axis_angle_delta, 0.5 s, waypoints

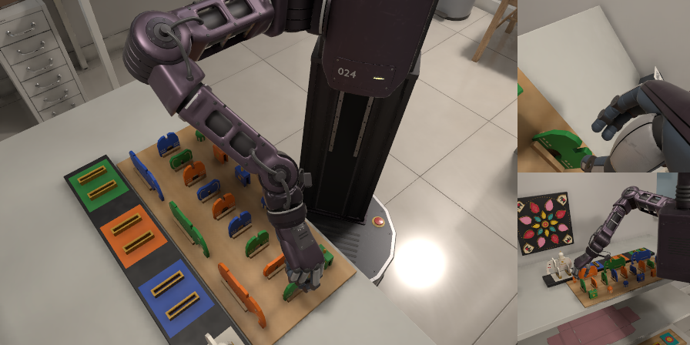R 491 -31 866, 24 -11 -96, 55 83 4, 23, tips 13 21 104, 20 57 105, 5 57 105, -8 33 56, -18 33 50. Base. Camera 791 -7 1536, -59 -19 -79, -29 96 -1

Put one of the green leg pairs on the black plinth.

position: 0.0 0.1 -3.0; rotation: 0.13 0.09 -0.99 0.5; gripper: 0.8; thumb: 0.0 0.7 0.0; index: 0.0 -1.0 0.0; middle: 0.0 -0.9 0.0; ring: 0.0 0.0 0.0; little: 0.0 0.1 0.0
base: 0.0 0.0 0.0
